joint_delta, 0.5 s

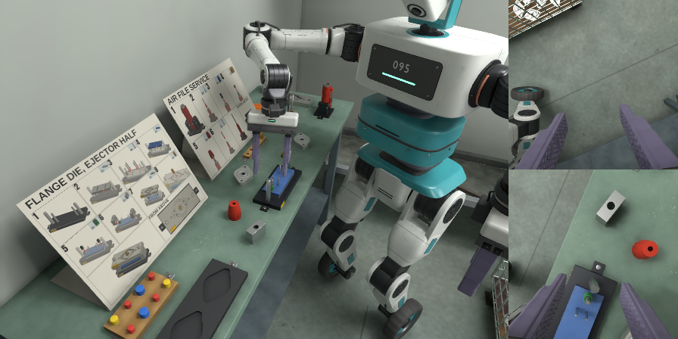R joints 94 40 -94 108 -92 77 24, 470 -121 132, 14 14 -98, 69 -72 0, 69. L joints 76 76 -63 109 91 -103 -45, 400 398 178, 0 0 -100, 98 22 0, 67. Torso joints 356. Base. Camera 950 489 706, -46 -66 -59, -82 58 -1

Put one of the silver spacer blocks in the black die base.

R488390507326549534220500 L500500500500500500500500 B500500500
